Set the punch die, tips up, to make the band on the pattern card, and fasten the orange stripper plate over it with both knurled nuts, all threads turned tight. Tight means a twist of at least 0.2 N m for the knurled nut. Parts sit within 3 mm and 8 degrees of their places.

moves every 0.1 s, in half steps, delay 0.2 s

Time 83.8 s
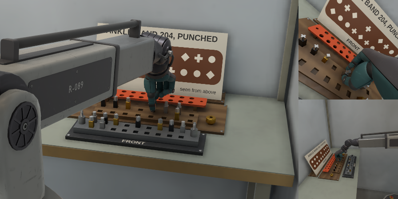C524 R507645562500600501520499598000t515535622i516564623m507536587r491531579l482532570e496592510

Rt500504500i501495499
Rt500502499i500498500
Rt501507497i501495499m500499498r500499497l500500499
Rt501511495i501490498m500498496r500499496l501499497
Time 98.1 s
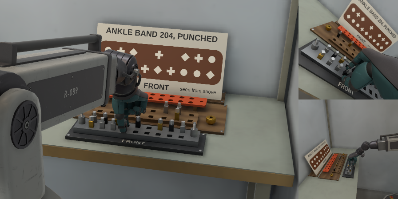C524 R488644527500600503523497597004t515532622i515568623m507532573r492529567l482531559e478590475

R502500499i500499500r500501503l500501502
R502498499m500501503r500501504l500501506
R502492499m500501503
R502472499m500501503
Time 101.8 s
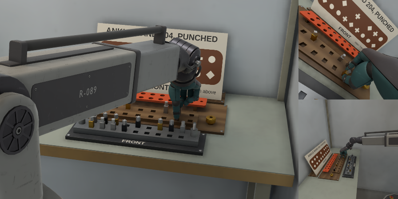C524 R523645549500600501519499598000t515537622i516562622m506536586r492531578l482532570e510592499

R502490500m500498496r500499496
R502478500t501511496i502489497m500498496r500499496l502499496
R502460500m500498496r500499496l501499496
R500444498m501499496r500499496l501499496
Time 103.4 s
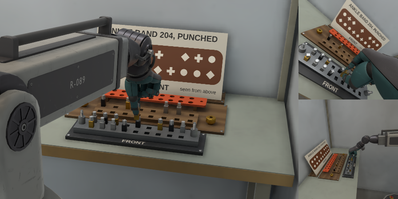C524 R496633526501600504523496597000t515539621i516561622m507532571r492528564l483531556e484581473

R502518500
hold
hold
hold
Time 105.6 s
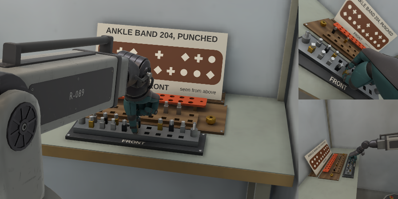C524 R496644526501600504522496597000t515539621i516561622m507532571r492528564l483531556e483590473

Rr500500501
Rt500499500i500501500r500500501
Rt500498500r500500499
Rt500497499i500503500r500500499
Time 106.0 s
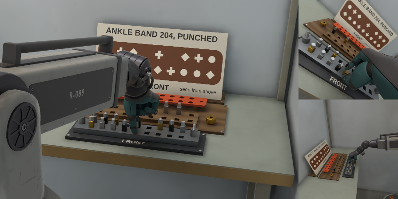C524 R496644526501600503522496597000t515537622i516563622m507532572r492528565l483531556e483590473

hold
Rt500498500r500500501
Rt500495501i499503501m500500505r499501506l500500502
R502498500t500493501i499504501m500502510l500500509
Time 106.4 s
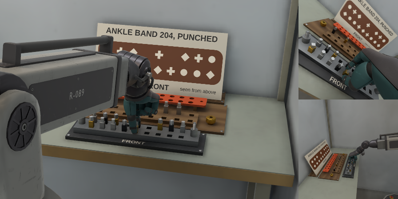C524 R496644526501600503522496597000t515535621i516565622m507532572r492528565l483531557e483590473

R500494498m500503508r499502509l499500507
R501478496m500501505r500502507l499501506
R502458499m499502506r500501503l500501504
R494446515r500501502l500501505
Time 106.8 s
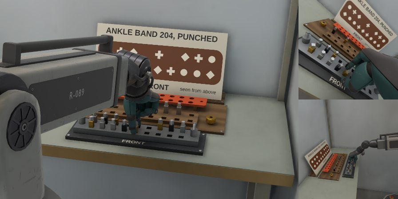C524 R495644526501600503522496597008t515529622i516569623m507534580r492529572l483531563e483590473

R483442537i500499500r500501502l500501505
R471458561m500501502
R462480579498498501500
R456498586498496501500
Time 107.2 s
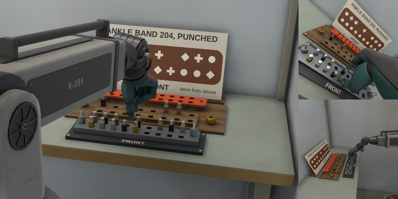C524 R493633529501600503522497597010t515527622i515569623m506536585r492531577l482532568e482581476

R456500588
R455500590500498500500
R455500590498496500500
R457508584
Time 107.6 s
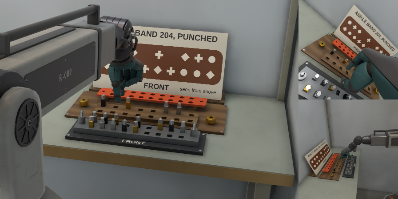C524 R484630547500600502521498598010t515527622i515568623m506536586r492532578l482532570e475579493

R460520579
R472534555501500502500
R490542524
R499540506
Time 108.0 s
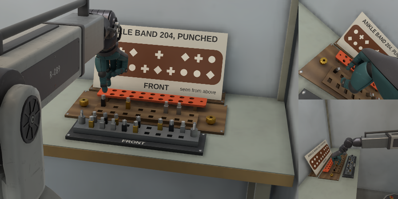C524 R474632565501600500519500598010t515527622i515568623m506536586r492532578l482532570e468581512

R502534499
R502528499
R502526499
R502520500
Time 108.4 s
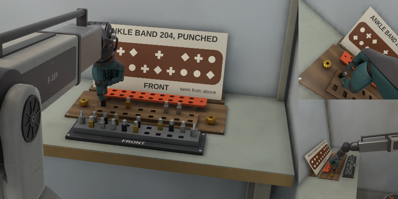C524 R472641569500600501519499598010t515527622i515568623m506536586r492532578l482532570e467588516

hold
hold
Ri500498500
Rt500504500i500495499
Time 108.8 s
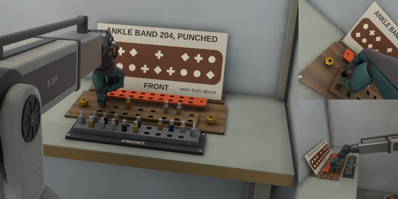C524 R472645569500600501519499598010t515527622i515568623m506536586r492532578l482532570e467592516

Rt500505500i500494499
Rt500505500i500497500
Rt500504500i500501500
Rt500504500i500501500
Rt500504500i501497500
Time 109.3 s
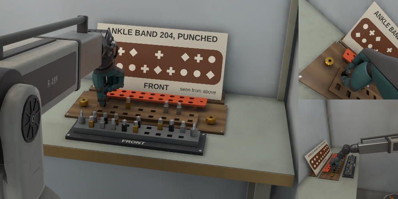C524 R472645569500600501519499598002t515532622i516563622m506536586r492532578l482532570e467592516

Rt500504500i500498500
Rt500504500i499500500
Rt500504500i500498500
Rt500499500i501495499
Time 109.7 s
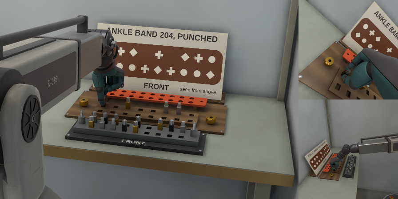C524 R472645569500600501519499598000t515536622i516562622m506536586r492532578l482532570e467592516

Rt500503499i500497500
Rt501508497i501494499m500499498r500499497l501500499
Rt501514495i501490498m500498496r500499496l501499496
Ri502489497m500498496r500499496l502499496
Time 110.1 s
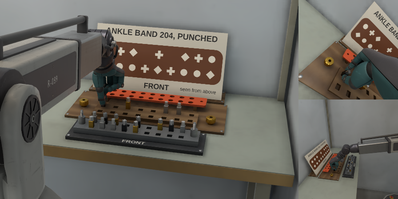C524 R472645569500600501519499598000t515537622i516561622m506536586r492532578l482532570e467592516

R502492499t502514495i502488497m500498496r500499496l502499496
R502478499m501498496r500499496l501499496
R502458500m501498496r500499496l501499496
R502438500t501513495m500499496r500499496l501499496
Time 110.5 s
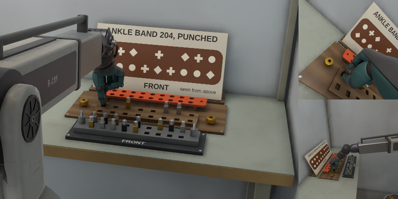C524 R472644569500600501519499598000t515538622i516560622m506534583r492530574l483531565e467591515

R512434484i501489497m500499496r500499496l501500497
R529438460m500499496r500499496l500500498
R544458437m500499496r500499496l500500498
R556484423502502500500m500499496r500499496l500501498
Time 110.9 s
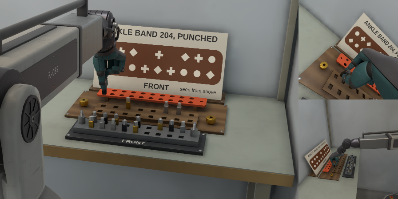C524 R474631566500600501519499598000t515538622i516560622m506533579r492529569l484530560e467581514

R560496416502504499500i502490497m500499496r500500496
R560500414502504499500m500499496l500501499
R560500414
R562502414500502500500m500500497r500501498
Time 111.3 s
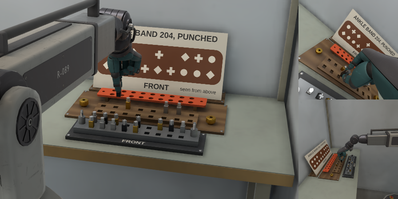C524 R485627549501600503521497598000t515538622i516560622m507532574r492528565l483531557e475577498

R562506416500502500500
R559514418500502500500
R544528439
R522544470t503514494m500500499
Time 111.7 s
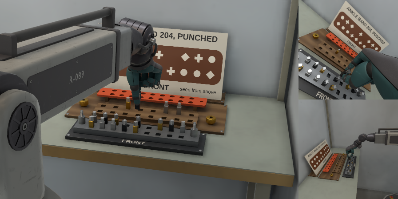C524 R498628531500600504522496597000t515538622i517560622m507532571r492529564l483531556e485577480

R508548492
R504540499
R502524500
R502508500
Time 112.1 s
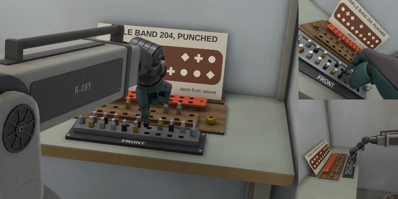C524 R503637525501600504522496597000t516538622i517560622m507532570r492529564l483531556e489584472

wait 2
R502502500
R504506501498500501500
R504508501496500501500
R504508501
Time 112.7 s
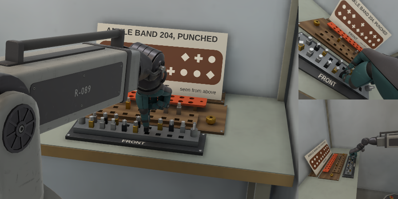C524 R503639525501600504523496597000t516538622i517560622m507532570r492529564l483531556e489587472

R502510500
R502510500
R502508500
R502508500
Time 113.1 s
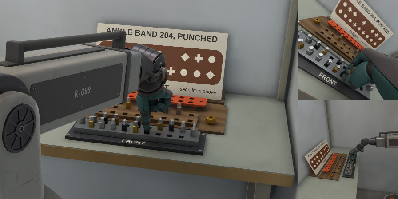C524 R503641525500600502523498597000t516538622i517560622m507532570r492529564l483531556e490588473

R502508500
R502508500
R502508499
hold
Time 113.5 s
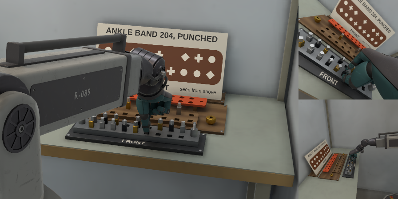C524 R503643525500600502523498597000t516538622i517560622m507532570r492529564l483531556e490589473

hold
hold
hold
Rt502510496i501493498
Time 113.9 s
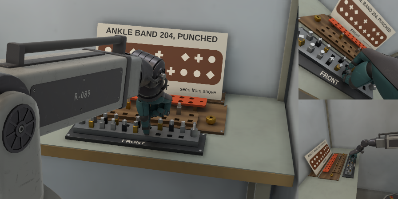C524 R503644525500600502523498597000t516538622i517560622m507532570r492529564l483531556e490590473

Rt500503499i500498499
Rt500499500i500501500r500500501
Rr500500501
Rt500499500r500500499
Rt500499500i500501500r500500499
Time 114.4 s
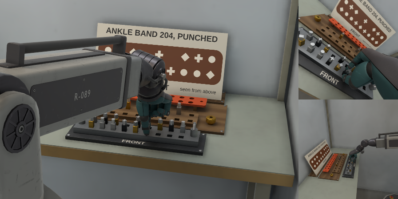C524 R503644525500600502523498597000t516537622i517562622m507532570r493529565l483531556e490590473

Rt500497500i499503501
Rt500491500i499507501m500500503r500500503l500500502
Rm500502511r499499506l500499506
Ri499502500m500502508r499501509l500500506
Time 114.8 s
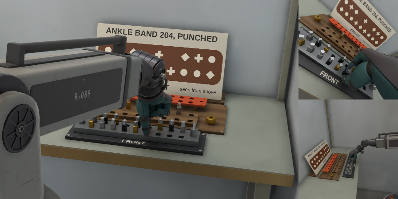C524 R503644525500600502523498597000t515535622i516564623m507532570r493529565l483531557e490590473

Rm500501505l500501509
Rm500501503r500502505
Rm500501503r500501503l500501503
R500496498m500501503r500501503l500501502
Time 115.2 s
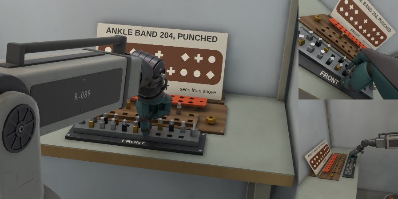C524 R503644525500600502523498597008t515528622i515568623m507534579r492530574l483531565e490590473

R500488498m500501503l500501502
R500468498m500501503l500501504
R505450505m500501503
R512442526m500501503
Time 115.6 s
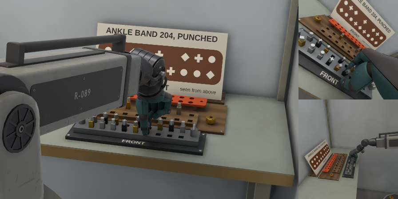C524 R503642524500600502523498597009t515527622i515568623m507535583r492531578l482532568e490589473

R522446553500498500500
R529470575
R536492589498498501500
R539500594498496500500
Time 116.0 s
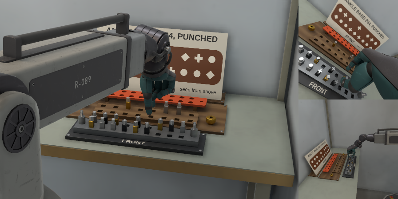C524 R506631532501600502522498598009t515527622i515568623m507536586r492531578l482532570e492580478

R537502592500496500500
R534514587
R529528573
R518540544
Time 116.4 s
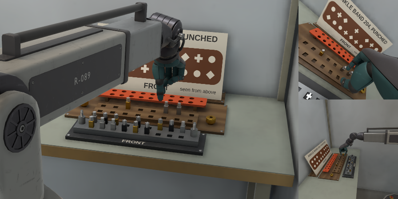C524 R513631552500600500519500598009t515527622i515568623m507536586r492531579l482532570e500579499

R507544514
R502538500
R500532498
R500528498
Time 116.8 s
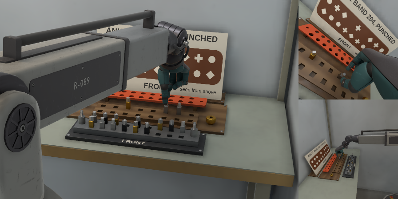C524 R516639560500600500519500598009t515527622i515568623m507536586r492531579l482532570e504586509

R502524499
R502514499
hold
hold
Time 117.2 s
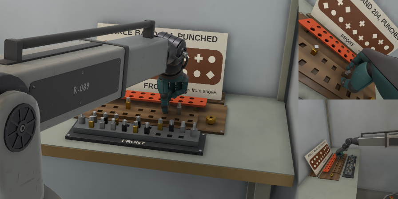C524 R516645560500600501520499598009t515527622i515568623m507536586r492531579l482532570e504591509

Rt500501500i500501500
Rt499504500i500498500
Rt499505500i500497500
Rt500505500
Rt500505500i500496500
Rt500505500i500495499
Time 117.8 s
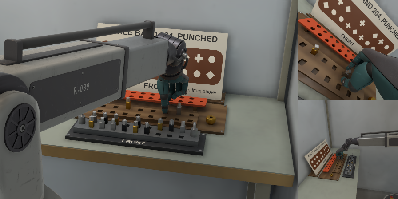C524 R516645560500600501520499598006t515531622i515566623m507536586r492531579l482532570e504592509

Rt500504500i501495499
Rt500504500
Rt500501499i499505501
Rt501505497i500501500m500500499r500500498l500500499
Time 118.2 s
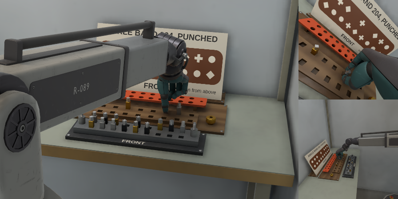C524 R516645560500600501520499598000t515536622i516561622m507536586r492531579l482532570e504592509

Rt501509496i501494499m500498496r500499496l501499496
Rt501511496i501490498m500498496
Rt501509497m500498496r500499496l501499496
R502492500t501511497i502490498m500498496r500499496l501499496
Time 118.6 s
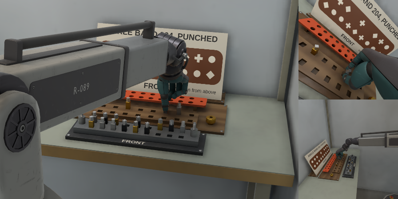C524 R516645560500600501520499598000t515539621i516563622m507536585r492531577l482532569e504592509

R502480500i502490498m500498496r500499496l501499496
R502464500t501512496i502489497m500499496r500499496l501500496
R502446499m500499496r500499496l501500496
R499436485m500499496r500499496
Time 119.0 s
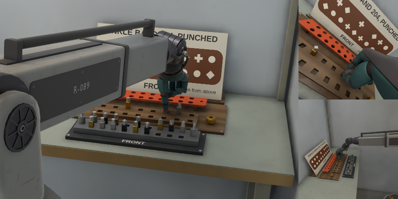C524 R516643560500600501520499598000t515539621i516561622m507534581r492530572l483531563e504590509

R495434464m500499496r500499496l500500497
R491452438502500500500m500499496r500499496
R488478417502502500500m500499496r500500496
R484494405502504500500m500499496
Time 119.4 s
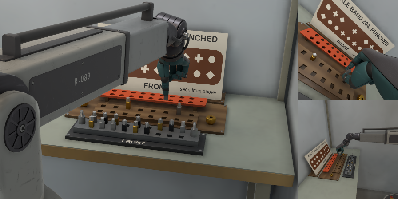C524 R515630556500600501520499598000t515540621i516562622m506533578r492529568l484531559e503579505

R485500404502504499500m501499496r500500497
R486510408
R487522412500502500500m500500497r500501498
R491534436
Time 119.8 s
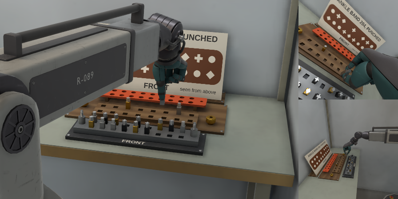C524 R512627537501600503522496598000t515540621i516562622m507532573r492528565l483531557e498577485

R497542470
R502544492
R502536500
R502522500
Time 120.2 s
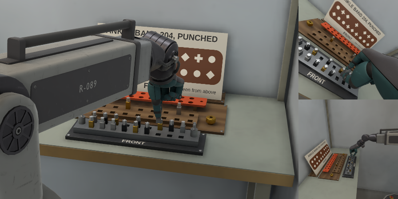C524 R510634523501600504523496597000t515540621i516562622m507532570r493529565l483531557e495582471

R502508500
hold
hold
R500502500
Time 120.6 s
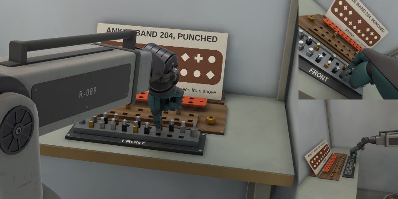C524 R510639523501600504523496597000t515540621i516562622m507532570r493529564l483531557e495586472

R500506498
R503508497t503512495r499500498
R502508499
R502510500
R502510500
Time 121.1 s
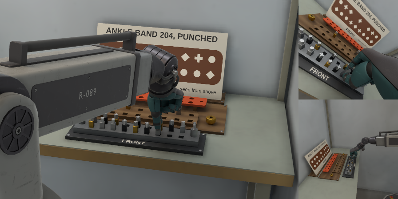C524 R510641523501600503523496597000t516540621i516562622m507532570r492529564l483531557e495587471

R502508500
R502508500
R502508500
R502508500
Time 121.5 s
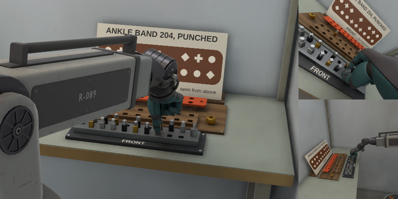C524 R510643523501600503523496597000t516540621i516562622m507532570r492529564l483531557e495589471

R502508500
R502506500
hold
hold
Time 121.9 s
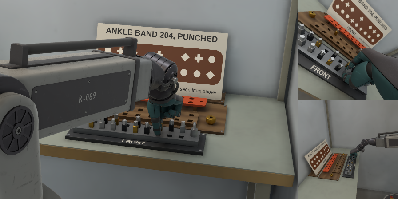C524 R510644523501600503523496597000t516540621i516562622m507532570r492529564l483531557e495590471

Rt501506498i500494499r500500499
Rt500501500i500499500r500500499l501500500
Rt500499500i501500500r499500500l499500500
Ri501500500r499500500l500500501
Rt500499500i500501500r500500499l500500501
Rt500499500r501500500l501500500
Rt500497500i499504500
